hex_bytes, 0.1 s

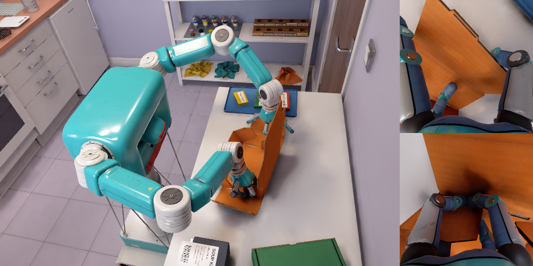R 78 962 633, 29 95 -11, -41 23 88, 3, tips 0 -10 121, 7 0 118, 0 7 118, -6 0 118. L 193 950 942, 3 100 7, 42 -8 91, 47, tips 0 31 112, 92 0 112, 0 -29 111, -96 0 108. Base. Camera 973, -8 71 70, 99 11 0

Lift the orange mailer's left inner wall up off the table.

800800800800800800FFF8008008008008008008008008008008008007FD7FD7F77D37F47F9A46800800800800800800800800800800800800800800800
